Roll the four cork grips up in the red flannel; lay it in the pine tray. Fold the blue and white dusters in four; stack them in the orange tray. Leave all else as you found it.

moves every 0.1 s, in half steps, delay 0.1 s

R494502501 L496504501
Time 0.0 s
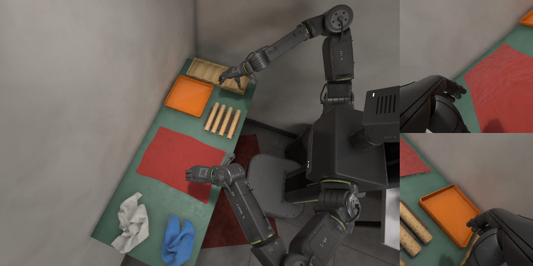C567 R540706401499600500403499526081t513490603i518589604m503590605r489590602l476588586e622634419 L504701288499600500596501474081t513510603i518411604m503410605r489410602l476412586e554656216

B501504499
B505514496
B509527491
R491502496 B514540487
B518551484
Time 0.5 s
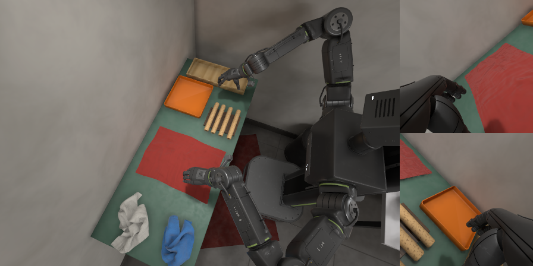C567 R538706397499600499404499527081t513490603i518589604m503590605r489590602l476588586e620634415 L500701285498600499596501472081t513510603i518411604m503410605r489410602l476412586e550656212

B521558482
B524562478
B525560477
B521556483
B516549486
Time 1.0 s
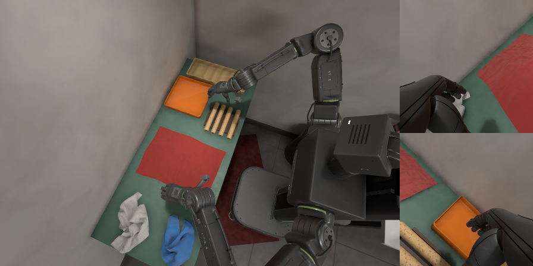C567 R525706378500600500406500534081t513490603i518589604m503590605r489590602l476588586e610632390 L479702269499600500594501466081t513510603i518411604m503410605r489410602l476412586e529658190

B512538490
B507524493
hold
R501502502
hold
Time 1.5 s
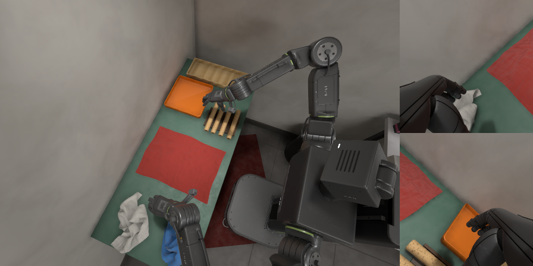C567 R519706369499600500407499537081t513490603i518589604m503590605r489590602l476588586e605632377 L470701261499600500593501463081t513510603i518411604m503410605r489410602l476412586e514657179

hold
hold
hold
hold
hold
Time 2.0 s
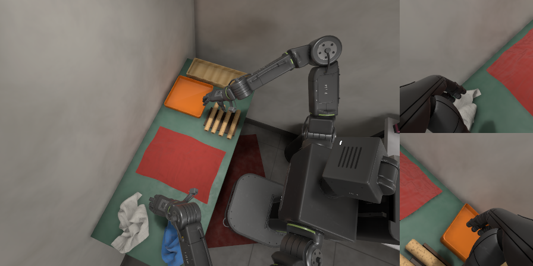C567 R520705369499600500407499536081t513490603i518589604m503590605r489590602l476588586e604632377 L470701261499600500593501463081t513510603i518411604m503410605r489410602l476412586e515658179

hold
hold
hold
R495504497 L497504497
R498502501 L497504497
R505500512502504500500
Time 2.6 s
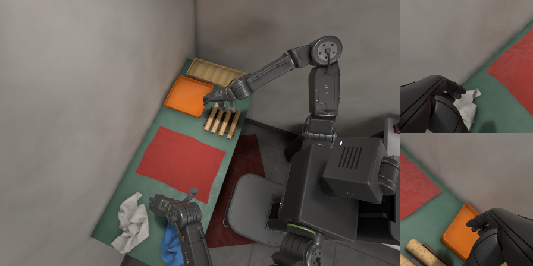C567 R520706370499600500407499536081t513490603i518589604m503590605r489590602l476588586e604632377 L471701261499600500593501463081t513510603i518411604m503410605r489410602l476412586e515657179

R516494529504508501500
R527488548505514503500e577508513
R540484565505518503500e592508512
R553482577505524503500e606512512
R566484584505528503500e617522510
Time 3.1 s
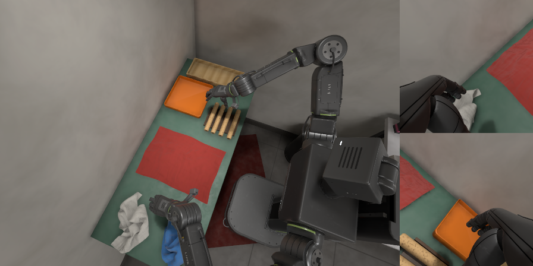C567 R524704376498600502409497542081t513490603i518589604m503590605r489590602l476588586e610632378 L471701261499600500593501463081t513510603i518411604m503410605r489410602l476412586e515658179

R577490587503530505500e627534511
R585498583501530504500e631546510
R587510575497530505500e631558510
R584524560493528504500e625572510
R576540543489524503500e616588512
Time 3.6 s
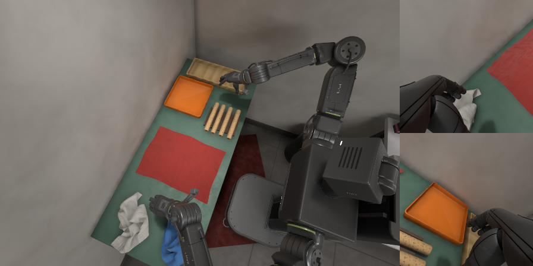C567 R540701394494600503419493559081t513490603i518589604m503590605r489590602l476588586e629637380 L471701261499600500593501463081t513510603i518411604m503410605r489410602l476412586e515658179

R562552524485520502500e604602513
R545562503483514502500e585610513
R523568481483506502500e564604509
R501568461483498502500e541596508
R483564444485490501500e523582508
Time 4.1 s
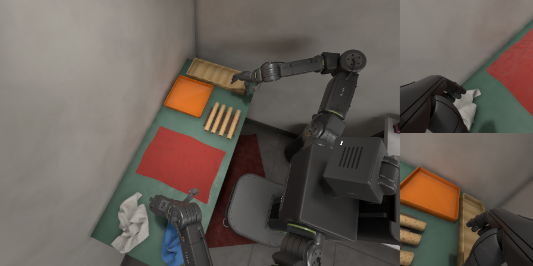C567 R554711399490599494429497570081t513490603i518589604m503590605r489590602l476588586e646660385 L471701261499600500593501463081t513510603i518411604m503410605r489410602l476412586e515658179

R467556432488484499500e501572511
R455548425490478498500e488558514
R450538420497474497500e476542515
R448528419501472496500e469530515
R451518424505472495500
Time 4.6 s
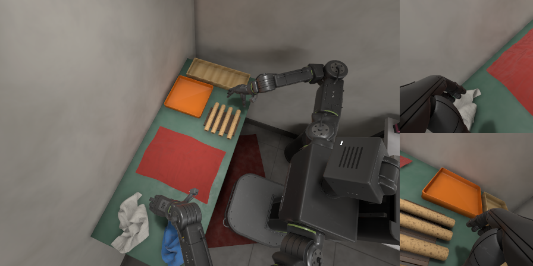C567 R549721386491598485421502562081t513490603i518589604m503590605r489590602l476588586e642678390 L471701261499600500593501463081t513510603i518411604m503410605r489410602l476412586e515658179

R454510429510472494500
R460504439514474495500e473504510
R466500446516476496500e478486505 Le502480509
R473498458516480496500e487476503
R480496466516484496500e494470501 Le502482509
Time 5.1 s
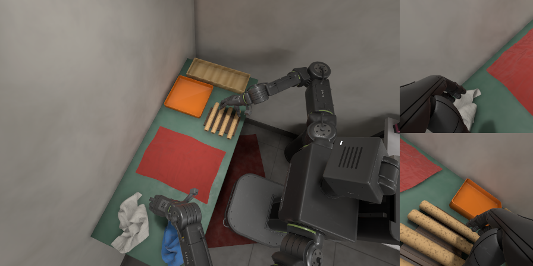C567 R541723372497600491411501546081t513490603i518589604m503590605r489590602l476588586e629682394 L471701261499600500593501463081t513510603i518411604m503410605r489410602l476412586e515657179

R484496473514486495500
R488498483511490497500
R490500489
R493500494
hold
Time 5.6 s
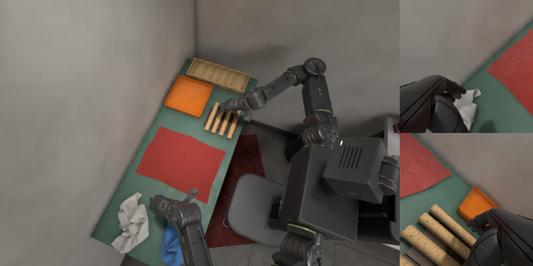C567 R538722367499600499407500538081t513490603i518589604m503590605r489590602l476588586e622678395 L471701261499600500593501463081t513510603i518411604m503410605r489410602l476412586e515657179

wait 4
R496504499
R494506499
hold
hold
hold
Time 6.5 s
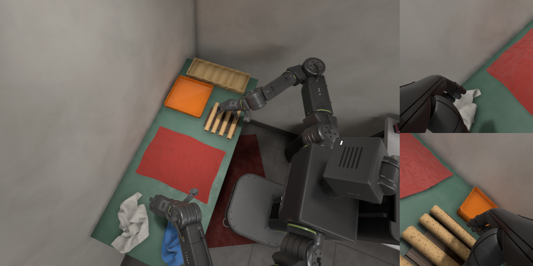C567 R538722367499600500407500537081t513490603i518589604m503590605r489590602l476588586e622678395 L471701261499600500593501463081t513510603i518411604m503410605r489410602l476412586e515657179

hold
R496504499t500506501i500494501m500494500r500494500l500496502
R496508499t500511501i500489501m500488500r500488500l500491504
R496512499t500511501i500487501m500488500r500488500
R497516497500500498500t500512500i500489500m500488500r500488500l500495502
R497516497t500511500i500489500m500488500r500488500l501493502
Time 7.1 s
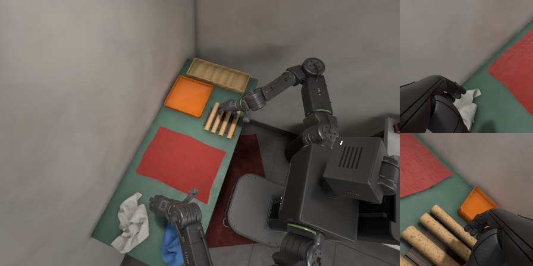C567 R537723367499600500407499537063t513501605i518576606m503577605r490577602l476580590e621678395 L471701261499600500593501463081t513510603i518411604m503410605r489410602l476412586e515657179

R497518497t500512500i500490500m500488500r500488500l501489502
R496518499t500507500i500493500r500493500
R496518499t500510499i500496499m500498499r500495500l500492500
R496516499t500499500i500497500m500498500r500498500l500498500
R497516497t500503500i500497500m500497500r500497500l500496500
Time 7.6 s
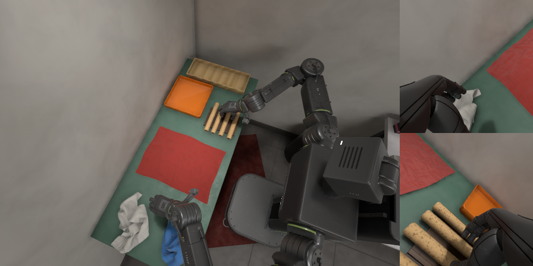C567 R537726367500600500407500537036t513516604i518564605m503565605r490564602l477566591e621679395 L471701261499600500593501463081t513510603i518411604m503410605r489410602l476412586e515657179

R497518497500498500500t501511498i500493499m500496500
R497518497t500501500i500498500m500498500
R496518499t500506499i500496500m500498500
R496518499t499496501i500502501m500500501
R496518499i500502500m500500501
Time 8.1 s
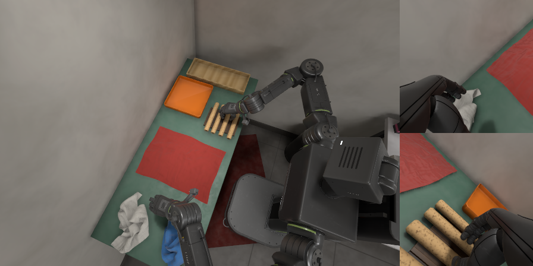C567 R537729367500600500407500536026t513521604i518558605m503561605r490561602l477564592e621680395 L471701261499600500593501463081t513510603i518411604m503410605r489410602l476412586e515657179

R496518499m500501500
R498518500500500498500m500500499
R499516498
R499514498
R496512499
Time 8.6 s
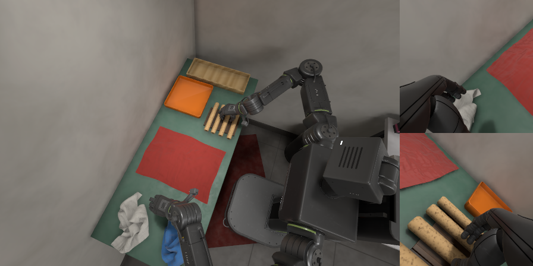C567 R538732367501600500407500536031t512518605i518561605m503561605r490561602l477564592e621680395 L471701261499600500593501463081t513510603i518411604m503410605r489410602l476412586e515657179

hold
R496506499
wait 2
R496504499
R496508499
R496512499
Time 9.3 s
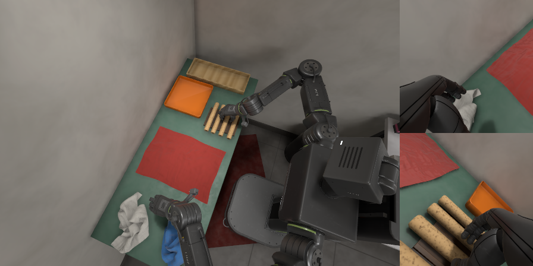C567 R537733367501600500407500536031t512518605i518561605m503561605r490561602l477564592e620681395 L471701261499600500593501463081t513510603i518411604m503410605r489410602l476412586e515657179

R496514499
R498516500
R498518500
R498518500
R497518497
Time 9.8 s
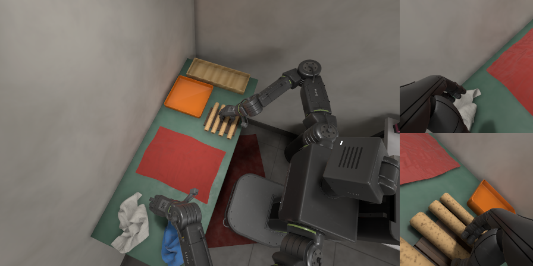C567 R538736367501600500407500537031t512518605i518561605m503561605r490561602l477564592e620681395 L471701261499600500593501463081t513510603i518411604m503410605r489410602l476412586e515657179

R497518497
R496518499
R498516500500502500500
R498512500
hold
